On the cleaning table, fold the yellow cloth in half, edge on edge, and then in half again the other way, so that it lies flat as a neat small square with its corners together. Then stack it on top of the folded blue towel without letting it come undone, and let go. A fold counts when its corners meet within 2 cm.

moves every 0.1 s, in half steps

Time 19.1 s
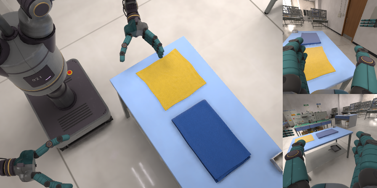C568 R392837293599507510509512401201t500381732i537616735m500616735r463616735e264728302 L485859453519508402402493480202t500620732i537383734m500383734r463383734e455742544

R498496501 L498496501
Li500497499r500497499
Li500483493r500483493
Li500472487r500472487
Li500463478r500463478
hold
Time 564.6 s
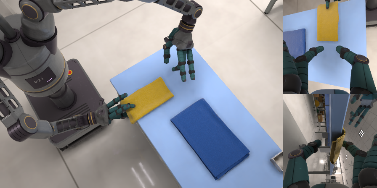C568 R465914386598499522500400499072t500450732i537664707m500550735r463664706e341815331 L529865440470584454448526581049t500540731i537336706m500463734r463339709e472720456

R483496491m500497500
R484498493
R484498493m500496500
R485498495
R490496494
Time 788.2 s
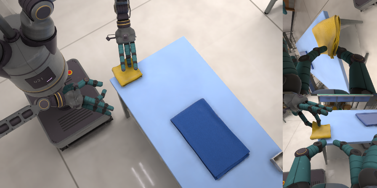C568 R421877407581540543547499412024t500472732i537664707m500525734r463660711e265806307 L463894460509574433490567573021t500527731i537337708m500477734r463342712e451721539

R489498493e467524514 L502492496523498503500t500498499i500499500m500503499r500495495
Re491508505 L500492496520500502500t500492498i500506505m500511497r500499499e499472482
L497494499t500485494i500510508m500522491r500506505e497486495
Lt500485495i500510508m500521492r500509507e501498497
Lt500490497i500510508m500514495r500510507
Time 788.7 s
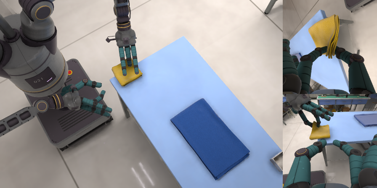C568 R420877406583537543546500411024t500472732i537664707m500525734r463660711e260809309 L464894460508583445488556582007t500521729i537346714m500486731r463348717e450714535

Lt500495499i500510507m500507498r500508505
L497496499t500497500i500511507m500504500r500503502
Lt500498500i500511507m500502500r500498499
Lt500499500i500511506m500501500
R500498500 Lt500499500i500510506m500500501r500493495
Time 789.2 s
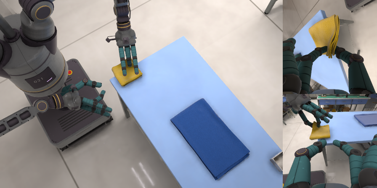C568 R420877406583537543546500411024t500472732i537664707m500525734r463660711e261809309 L464894460508583444489556582009t500522731i537361725m500484733r463360725e450714535

Lt500499500i500502501m500499500r500492494
Li500493496m500499500r500490493
Lt500499500i500488493r500487491
Li500486491r500487490
Lt500495499m500507498
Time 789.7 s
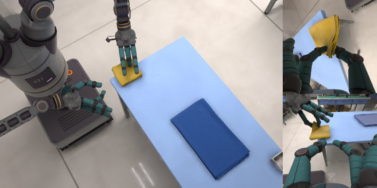C568 R420877406583537543546500411024t500472732i537664707m500525734r463660711e261809309 L464894460508582444489557582012t500522731i537357722m500482733r463351719e450714535

Lt500491497i500500499m500514495r500497497
Lt500487495i500510507m500519492r500501501
Li500511507r500504503
Lt500488495i500511506m500517493r500503502
Li500511506r500504502
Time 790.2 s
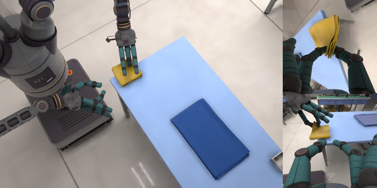C568 R420877406583537543546500411024t500472732i537664707m500525734r463660711e261809309 L464894460508582444489557582006t500520731i537363726m500485733r463355722e450714535

L498486497i500511506r500502501
L498472492502502499500i500509505m500517493r500499499
L498456488503502501500i500506503
L497446483503502501500r500495497
L497442479503504501500i500502501
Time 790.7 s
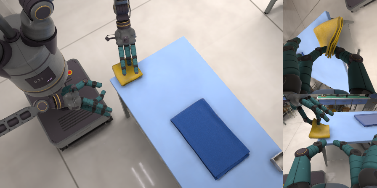C568 R420877406583537543546500411024t500472732i537664707m500525734r463660711e261809309 L464886457507583445489555583006t500520731i537374732m500485733r463363728e449705530

L499442478503504501500
L500444475503502501500
L501444474503498501500e482448464
L502446471503498501500e480450465
L503446473503498501500e479452464
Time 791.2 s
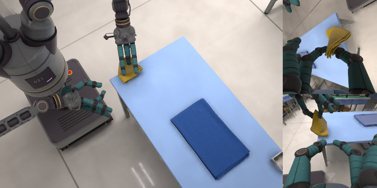C568 R420877406583537543546500411024t500472732i537664707m500525734r463660711e261809309 L464871450507585449489552585006t500520731i537376732m500485733r463358724e443689519

L504446470501496502500
L504446470500496500500
L504448468502496499500
L507448468503494501500
L512450468501492502500
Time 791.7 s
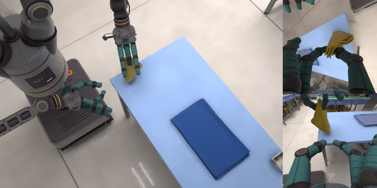C568 R420877406583537543546500411024t500472732i537664707m500525734r463660711e261809309 L466857442509587451484549585006t500520731i537376732m500485733r463358724e436675508

L518454467500490500500
L522458467500488500500
L527462466500486500500
L533466465499484498500
L535468464497482499500
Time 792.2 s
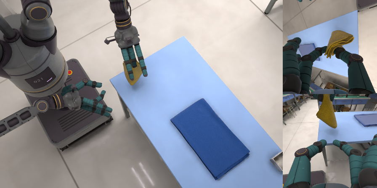C568 R420877406583537543546500411024t500472732i537664707m500525734r463660711e261809309 L474847433515587454473549583006t500520731i537376732m500485733r463358724e430668501

L534468467499482498500
L533466465499482498500
L530470471499484498500
L526474476499488498500
L515482487499494498500
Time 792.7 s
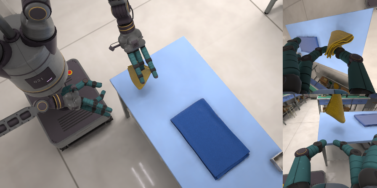C568 R420877406583537543546500411024t500472732i537664707m500525734r463660711e261809309 L483841424522587457460548578006t500520731i537376732m500486733r463358724e428665497

hold
L498492501497500499500
hold
hold
hold
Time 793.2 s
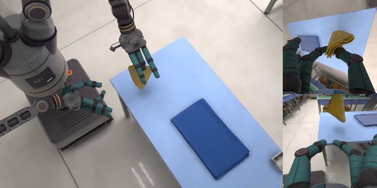C568 R420877406583537543546500411024t500472732i537664707m500525734r463660711e261809309 L484840423523587456459549577006t500520731i537376732m500486733r463358724e427665497

hold
hold
hold
hold
hold
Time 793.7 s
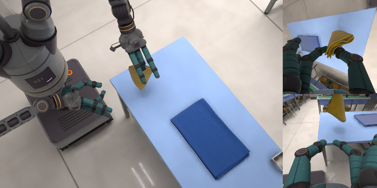C568 R420877406583537543546500411024t500472732i537664707m500525734r463660711e261809309 L484840423523587456460549577006t500520731i537376732m500486733r463358724e427665497

hold
hold
hold
hold
hold
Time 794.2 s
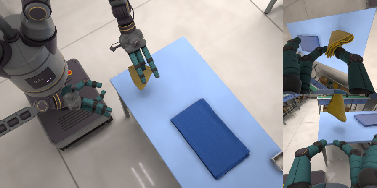C568 R420877406583537543546500411024t500472732i537664707m500525734r463660711e261809309 L484840423523587456460549577006t500520731i537376732m500486733r463358724e427665497

hold
hold
hold
hold
hold
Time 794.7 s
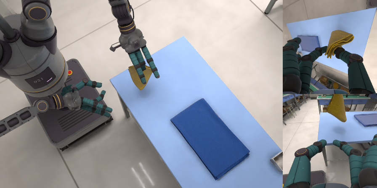C568 R420877406583537543546500411024t500472732i537664707m500525734r463660711e261809309 L484840423523587456460549577006t500520731i537376732m500486733r463358724e427665497

hold
hold
hold
L501496497504498500500e506506503
L507496492509496500500e507506500
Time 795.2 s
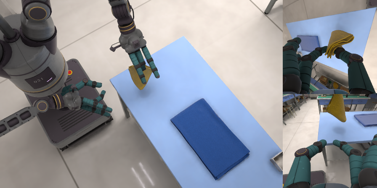C568 R420877406583537543546500411024t500472732i537664707m500525734r463660711e261809309 L484840423523588457459548577006t500520731i537376732m500486733r463358724e427665497

L513494486514496501500e510508497
L509494483515496503500e513508495
L506494483515496503500e516508488
L510494485515496503500e518508478
L512494484517496502500e518508476
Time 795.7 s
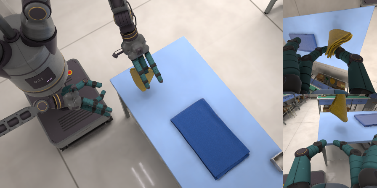C568 R420877406583537542546500411024t500472732i537664707m500525734r463660711e261809309 L487840420523593470455538581006t500520731i537376732m500486732r463358724e431667494

L512492481516496500500e522512478
L513494483516494500500e527514478
L512494484517496502500
L512494484517496502500
L511494482516496500500
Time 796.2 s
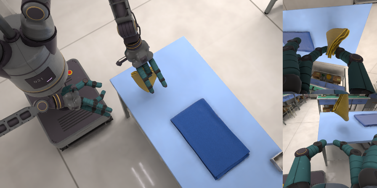C568 R420877406583537542546500411024t500472732i537664707m500525734r463660711e261809309 L491840416521597486451523584006t500520731i537376732m500486732r463358724e437670489

L512494481516496500500
L511496482516496500500
L511496482514496501500
L511496482515496503500
L511496482517496502500
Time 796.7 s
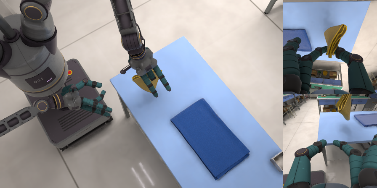C568 R420877406583537542546500411024t500472732i537664707m500525734r463660711e261809309 L495840411519598503446508584006t500521731i537376732m500486732r463358724e445676481

L512496481516496500500
L511496482516496500500
L512496484516496500500
L512496484516496500500
L511498482516496500500
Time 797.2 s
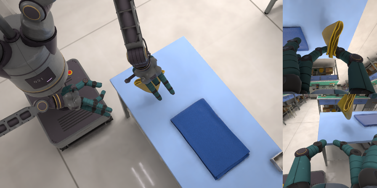C568 R420877406583537542546500411024t500472732i537664707m500525734r463660711e261809309 L499840407516597518442494582006t500521731i537376732m500486732r463358724e452684471

L512498481519496501500e532544452
L511498482519496501500e531544453
L508498486514496501500
L506496490511498499500
L501496495
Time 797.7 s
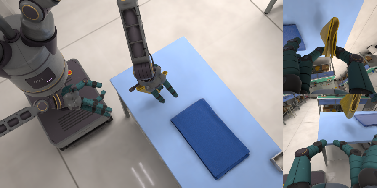C568 R420877406583537542546500411024t500472732i537664707m500525734r463660711e261809309 L502840403513594532440482578006t500521731i537376732m500487732r463358724e458693460

hold
hold
hold
hold
hold
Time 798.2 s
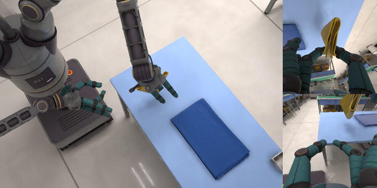C568 R420877406583537542546500411024t500472732i537664707m500525734r463660711e261809309 L502840403514593533440482578006t500521731i537376732m500487732r463358724e458693460

hold
hold
hold
hold
hold
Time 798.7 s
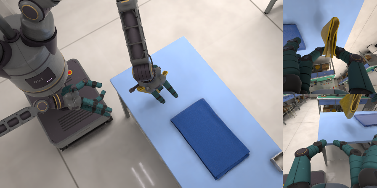C568 R420877406583537543546500411024t500472732i537664707m500525734r463660711e261809309 L502840403514593533440482578006t500521731i537376732m500487732r463358724e458693460

hold
hold
hold
hold
hold
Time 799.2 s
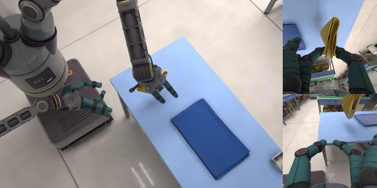C568 R420877406583537543546500411024t500472732i537664707m500525734r463660711e261809309 L502840403514593532440482578006t500521731i537376732m500487732r463358724e458693460

hold
hold
hold
L504494491500502500500
L511494482500506500500
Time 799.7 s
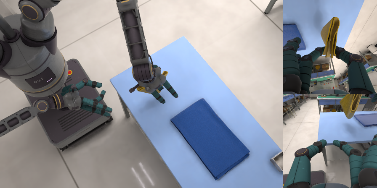C568 R420877406583537543546500411024t500472732i537664707m500525734r463660711e261809309 L502840403514593532440482578006t500521731i537376732m500487732r463358724e458693459

L519494473503508501500
L524496466502512499500
L531494457500516500500
L534494451499518498500e515530473
L538492446499520498500e515534470
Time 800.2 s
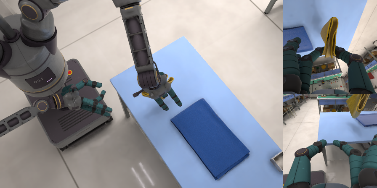C568 R420877406583537542546500411024t500472732i537664707m500525734r463660711e261809309 L510840392517593531450481585006t500521731i537376732m500487732r463358724e461699453

L542494444499520498500e513534467
L543494443499520498500e511532466
L542494441498522497500e510532465
L541492442498522497500e508532466
L542492444498522497500e508534466
